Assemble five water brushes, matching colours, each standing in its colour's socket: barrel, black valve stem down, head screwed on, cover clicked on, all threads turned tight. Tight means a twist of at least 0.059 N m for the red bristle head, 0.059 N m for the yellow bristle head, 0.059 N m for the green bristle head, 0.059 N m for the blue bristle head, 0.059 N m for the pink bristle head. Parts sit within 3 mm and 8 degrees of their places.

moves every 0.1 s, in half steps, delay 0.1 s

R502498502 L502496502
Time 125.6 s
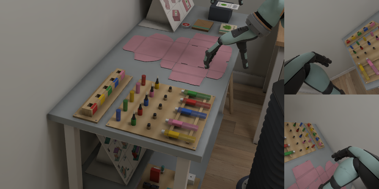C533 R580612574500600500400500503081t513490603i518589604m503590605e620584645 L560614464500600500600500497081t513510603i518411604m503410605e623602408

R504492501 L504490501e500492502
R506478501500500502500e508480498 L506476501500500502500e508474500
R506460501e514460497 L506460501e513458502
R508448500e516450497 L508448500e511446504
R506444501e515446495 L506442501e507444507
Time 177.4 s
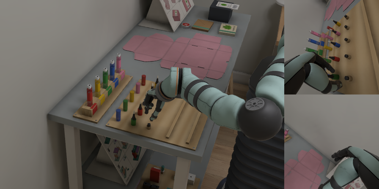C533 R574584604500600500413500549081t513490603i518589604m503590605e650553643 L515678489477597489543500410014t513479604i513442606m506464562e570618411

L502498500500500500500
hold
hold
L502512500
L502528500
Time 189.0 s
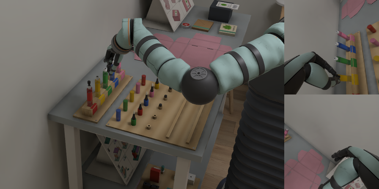C533 R574584604500600500413500549081t513490603i518589604m503590605e650553643 L478654518477597489543499410000t513470604i513451605m506463558e540618445

L475512509
L491504504
hold
hold
L498500498
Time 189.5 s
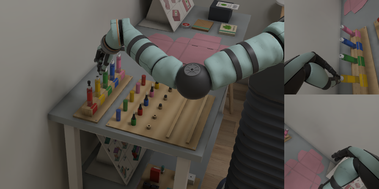C533 R574584604500600500413500549081t513490603i518589604m503590605e650553643 L473656520477597489543500410000t513470604i513451605m506463558e539619448

L491504498
L492504500
L494504501
L496502503
L498500502
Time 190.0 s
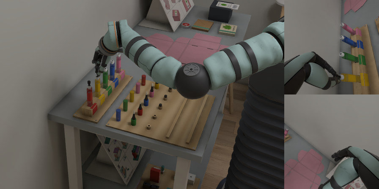C533 R574584604500600500413500549081t513490603i518589604m503590605e650553643 L470658520477597489543500410000t513470604i513451605m506463558e539619450

L500500500
L502500500
L502500500
hold
L502494500
L502490500
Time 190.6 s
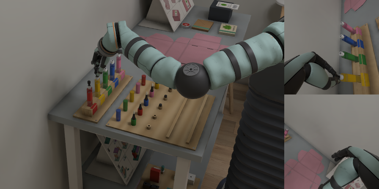C533 R574584604500600500413500549081t513490603i518589604m503590605e650553643 L470659520477597489543500410000t512470604i513451605m506463558e539620451

hold
hold
hold
hold
Lt501498499
L504498499t500499500i500501500
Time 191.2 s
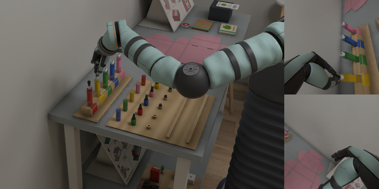C533 R574584604500600500413500549081t513490603i518589604m503590605e650553643 L470658520477597489543500410000t512470604i513451605m506463558e538619450

Lt500501500i500499500
Lt500501500i500498500
Lt500502500i500498500
L504492499t500502500i500497500
L512474500t500506500i500494500m500500501
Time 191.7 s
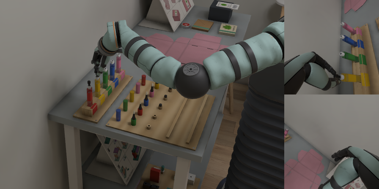C533 R574584604500600500413500549081t513490603i518589604m503590605e650553643 L470658520477597489543500410004t512472604i513449605m506463557e539619450

L526460499t500506500m500500502
L562478494t500505500i499496500m500501503
L598508490e530512445
L618522488m499500502e537520441
L626528487i500499500
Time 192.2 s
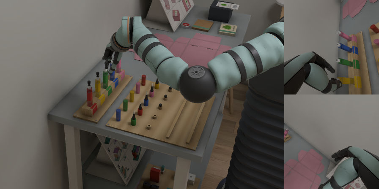C533 R574584604500600500413500549081t513490603i518589604m503590605e650553643 L483655519476596489543500410012t512478604i513443605m506464560e542618442

L628534488m500499502
L625538491
L617552495m500500501
L601562496
L567564497
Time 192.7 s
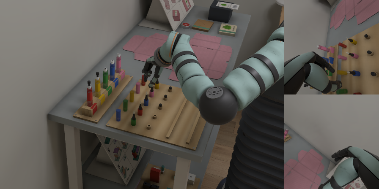C533 R574584604500600500413500549081t513490603i518589604m503590605e650553643 L519667517476596489543500410014t512479604i513442605m505463562e555627428

L532556498
L510534500
hold
L502498500
L502496500502500500500
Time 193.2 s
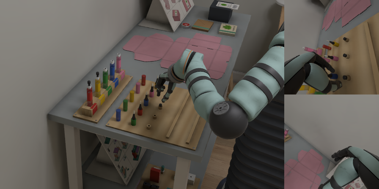C533 R574584604500600500413500549081t513490603i518589604m503590605e650553643 L525677517477597489543500410014t512479604i513442605m505464562e559632428

hold
hold
L502514498
L502530498498500500500
L502532498
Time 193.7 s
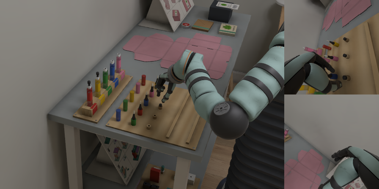C533 R574584604500600500413500549081t513490603i518589604m503590605e650553643 L525679517477597490543501410014t512479604i513442605m505464562e559633428

L502526500
L502516500
hold
hold
hold
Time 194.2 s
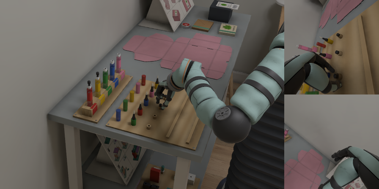C533 R574584604500600500413500549081t513490603i518589604m503590605e650553643 L525685516477597489543500410014t512479604i513442605m505464562e561636429

Lt500495500i500505500
hold
Li500505500
Lt500496500i500505500
Lt500496500i500505500
Lt500496500i500505500
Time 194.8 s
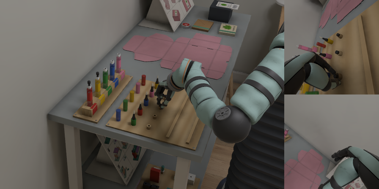C533 R574584604500600500413500549081t513490603i518589604m503590605e650553643 L525685516477597489543500410004t512473604i513448605m505464562e561636429

Lt500496500i501505500
Lt500496500i500501500
Lt501497499i501505498m500500499
Li501506498m500500498
L500486498t501495498i501507498m500500497
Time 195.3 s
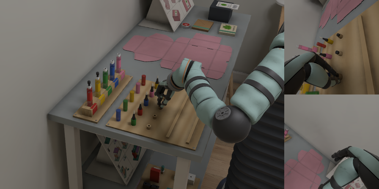C533 R574584604500600500413500549081t513490603i518589604m503590605e650553643 L525685516477597489543500410001t513470605i513451606m505463562e561636429

L500462500
L489438504m500500497
L471422510
L449418521
L428422529
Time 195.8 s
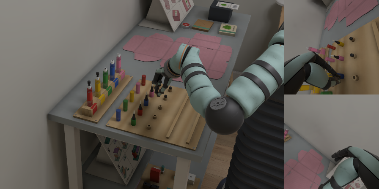C533 R574584604500600500413500549081t513490603i518589604m503590605e650553643 L520671518477597489543500410000t513470604i513452606m505463558e556630429

L415434534
L407450535e458486555
L405460536
L406464537
L415472534
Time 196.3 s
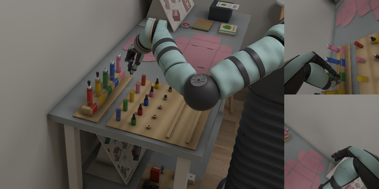C533 R574584604500600500413500549081t513490603i518589604m503590605e650553643 L492656528478597488543499410000t513470604i513452606m505463558e541622446

L430486526
L445500521
L460510514
L475512509
L491506504
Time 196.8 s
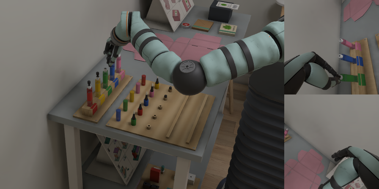C533 R574584604500600500413500549081t513490603i518589604m503590605e650553643 L478656534477597489543499410000t513470604i513452606m505463558e537621457

hold
hold
hold
L498500498
L492502500
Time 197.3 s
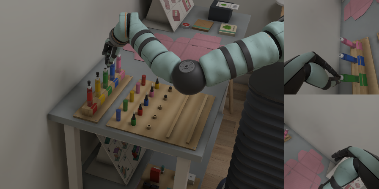C533 R574584604500600500413500549081t513490603i518589604m503590605e650553643 L477657534477597489543500410000t513470604i513452606m505463558e537621457

L492502502
L494502501
L496502503
L498500502
L500500500
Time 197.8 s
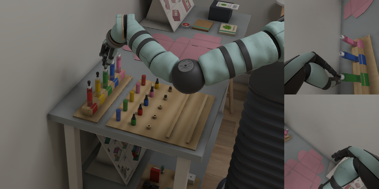C533 R574584604500600500413500549081t513490603i518589604m503590605e650553643 L475658534477597489543500410000t513470604i513452606m505463558e537622459

L500500500
L502500500
hold
L502494498
L502490498
hold
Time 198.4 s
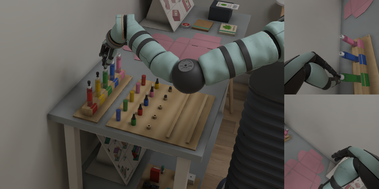C533 R574584604500600500413500549081t513490603i518589604m503590605e650553643 L475658534477597489543500410000t513470604i513452606m505463558e537621459

hold
hold
L504498499t500497499i500503499
Lt499500500i500501500
Lt500501500i500499500
Lt500502500i500498500
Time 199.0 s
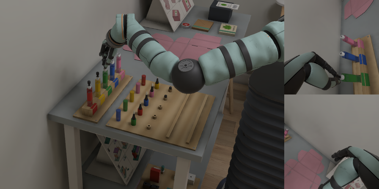C533 R574584604500600500413500549081t513490603i518589604m503590605e650553643 L475658534477597489543500410002t512472605i513451606m505463558e537621459

Li500497500
L504492499t500503500
L512474500t500507500i499492500m500500502
L526460499500502500500
L562480494m500501503
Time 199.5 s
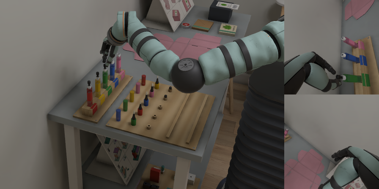C533 R574584604500600500413500549081t513490603i518589604m503590605e650553643 L477655534477597489543500410010t512477605i513445606m505463559e537621458

L598508488m500500502
L618524488m500500502
L626528489
L628532488
L626540489e535540472
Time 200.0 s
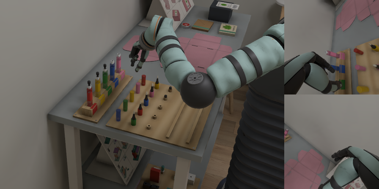C533 R574584604500600500413500549081t513490603i518589604m503590605e650553643 L508660532476596489542500409014t512479604i512442606m505464562e544625444

L617552493
L601562496
L567564499
L531558500
L510534498500500500500
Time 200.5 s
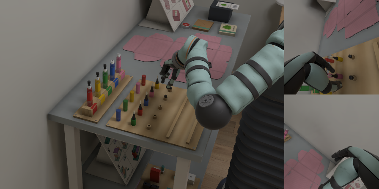C533 R574584604500600500413500549081t513490603i518589604m503590605e650553643 L530676531476597489542500409014t512479604i512442606m505464562e554638441

hold
L502498500
hold
L502500500
L502514498
L502528498500498500500
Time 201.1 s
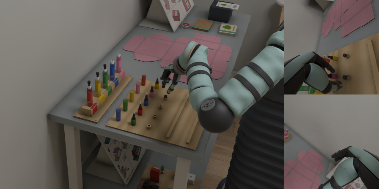C533 R574584604500600500413500549081t513490603i518589604m503590605e650553643 L530678531476597489542500409014t512479604i512442606m505464562e554638441

L502532500
L502528500
L502516500
L502502500
hold
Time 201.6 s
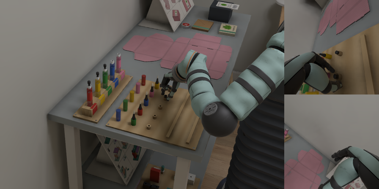C533 R574584604500600500413500549081t513490603i518589604m503590605e650553643 L530685531477597489543500410014t512479604i512442606m505464562e557642441

hold
Lt500497500i500505500
Lt500495500i500507500
Li501507500
Lt500496500i501508500
Lt500496500i501507500
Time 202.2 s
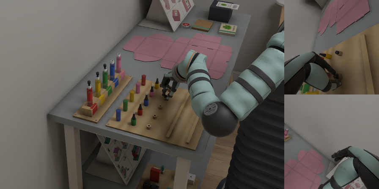C533 R574584604500600500413500549081t513490603i518589604m503590605e650553643 L530685531476597489543500410006t512475604i513449606m505464562e557641441

Lt500496500i500506499
Lt500495500i500502499
Lt500495500
Lt500497499i501507498
Lt501498499i502509498m500500498
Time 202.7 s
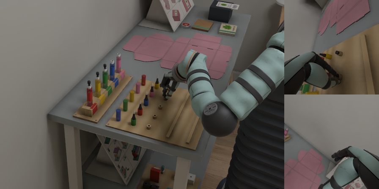C533 R574584604500600500413500549081t513490603i518589604m503590605e650553643 L530685531476597489543500410001t512471605i513451606m505464562e557641441

L502494500m500500497
L500476500t501496499i501508498
L496452501m500500498
L481430506
L462418514
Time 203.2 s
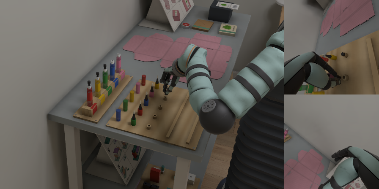C533 R574584604500600500413500549081t513490603i518589604m503590605e650553643 L528676531476597489543500410001t513472605i513454606m505464559e553638442

L440420524
L421426532
L409442535
L405456536
L405462536
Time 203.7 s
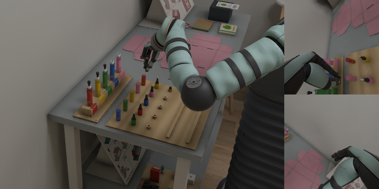C533 R574584604500600500413500549081t513490603i518589604m503590605e650553643 L506659540477597488543499410001t513472605i513454606m505464558e541627453

L407466535
L420480530
L437494523
L455506517
L468514513
